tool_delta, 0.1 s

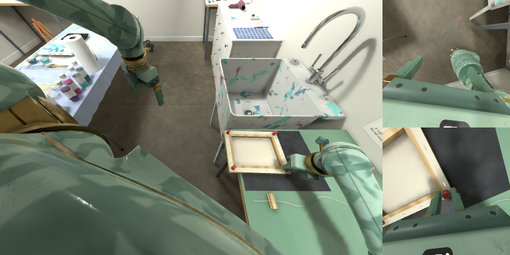R 400 523 144, 6 98 17, 96 -1 -27, 25. L -160 335 364, 0 100 0, 82 0 -57, 110. Base. Head 35 57. Camera 561, 0 84 55, 100 0 0

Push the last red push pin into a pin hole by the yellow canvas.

R508500457500500500515 L500500500 B500500500
